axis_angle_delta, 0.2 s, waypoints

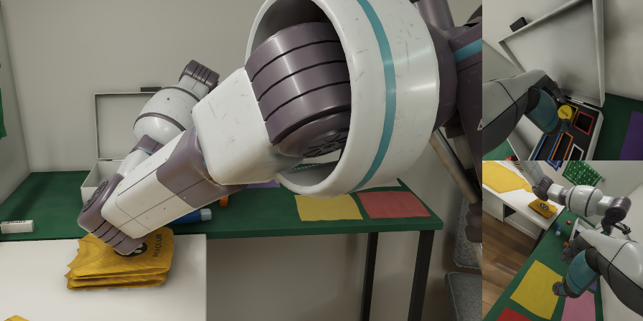R 520 -157 165, 0 0 -100, 38 93 0, 57, tips 21 19 153, 30 96 154, 6 96 155. L 847 109 78, -3 -5 -100, -89 -46 5, 43, tips 21 -25 153, 30 -89 155, 6 -89 154. Base. Camera -345 500 519, 84 -41 -35, -44 -90 -1

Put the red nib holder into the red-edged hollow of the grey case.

right position: 0.0 0.0 0.0; gripper: 5.7; thumb: 0.0 0.0 0.0; index: 0.0 0.0 -0.1; middle: 0.0 -0.1 0.0
left position: -0.3 0.3 2.2; gripper: 4.3; thumb: 0.0 -0.1 0.0; index: 0.0 0.0 0.0; middle: 0.0 0.0 0.0
base: 0.0 0.0 0.0
